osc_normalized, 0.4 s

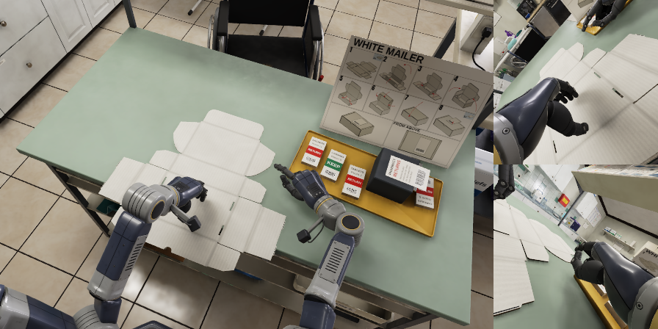R 677 -234 877, 38 49 -79, 48 62 62, 0, tips 33 78 94, 29 110 121, 5 40 64, -10 37 59, -22 38 55. L 493 -18 898, 0 0 -100, -99 17 0, 60, tips 15 -8 125, 21 -83 126, 4 -84 126, -12 -83 122, -28 -89 108. Base. Camera 159 -271 1753, 51 17 -84, 37 -93 4

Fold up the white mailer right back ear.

[0.000, 0.000, 0.000, 0.000, 0.000, 0.000, 1.00, 0.000, 0.000, 0.000, 0.000, 0.000, 0.000, 0.000, 0.000, 0.000, 0.000, 0.000, 0.000, 0.000, 0.000, 0.000, -0.001, -0.017, -0.104, 0.002, 0.003, 0.013, -0.12, 0.000, -0.008, -0.001, 0.000, 0.009, 0.000, 0.000, 0.017, 0.000, 0.000, 0.011, 0.000, 0.000, 0.011, -0.001, 0.000, 0.000, 0.000]
